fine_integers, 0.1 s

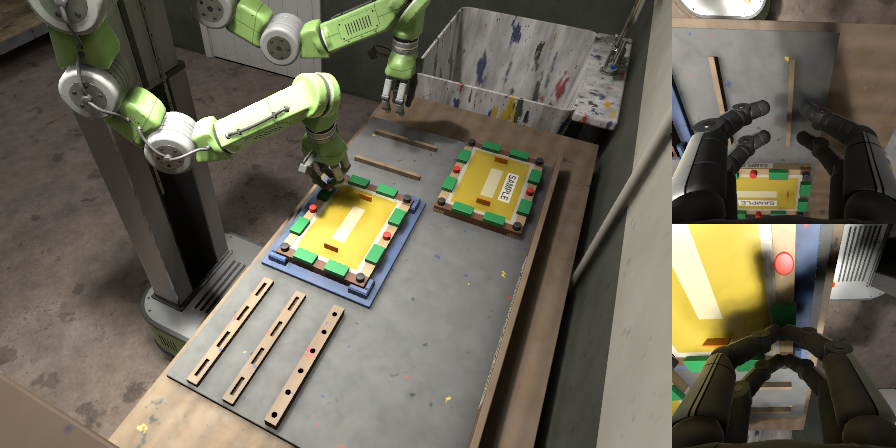R 410 28 80, 1 20 -98, -100 1 0, 0, tips 19 -8 146, 18 6 147, -18 6 148, -18 -7 148. L 461 314 129, 0 0 -100, 0 100 0, 30, tips 18 23 146, 18 -23 146, -18 -23 147, -18 23 147. Base. Camera 800 -720 813, -31 62 -72, 89 45 0
41014,2754,7983,-21036,21185,2132,0,1859,-824,14640,1842,565,14677,-1842,627,14768,-1842,-657,14766,46131,31392,12923,-53,-31407,-57,2966,1821,2315,14637,1842,-2251,14648,-1842,-2263,14654,-1842,2267,14656,0,0,0

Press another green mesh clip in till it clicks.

40851,2701,8681,-20992,21159,2195,0,1859,-103,14430,1842,-392,14219,-1842,-434,14212,-1842,430,14221,45951,31409,13017,-54,-31422,-57,3006,1821,2393,14670,1842,-2309,14614,-1842,-2224,14656,-1842,2226,14657,-21,-5,1
